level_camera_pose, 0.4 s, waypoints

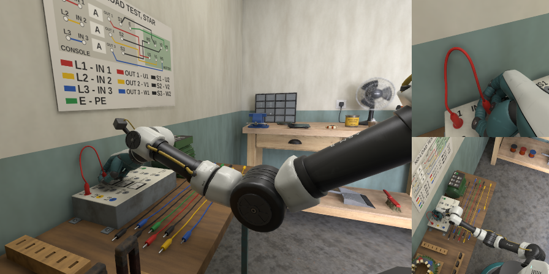R -315 228 565, -60 72 -36, -54 -3 84, 0, tips 19 40 105, 20 50 106, 6 44 67, -10 40 61, -21 40 55. Base. Camera 306, 0 17 99, 100 2 0
R421557391440572464446497584000t500500500i500500500m500500500r500500500l500500500 B500500500

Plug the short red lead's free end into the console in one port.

R421558391t502519488i504483489m500501496r500501496l500501497
